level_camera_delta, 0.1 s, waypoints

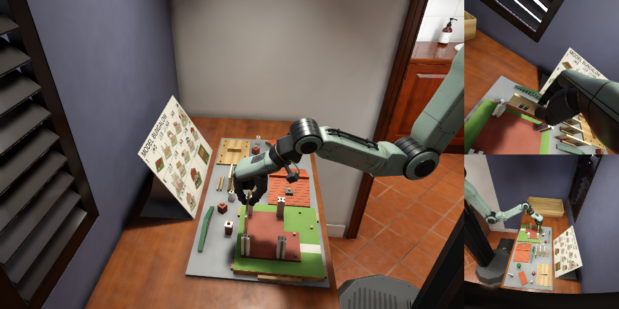R 39 636 692, -5 100 2, -96 -5 27, 0, tips 19 46 148, 22 65 150, 8 54 75, -14 51 67. Base. Camera 809, -1 57 82, 100 1 0

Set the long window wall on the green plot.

R501504500500500500501t502513496i503487495m500500500r500500500 B501500500
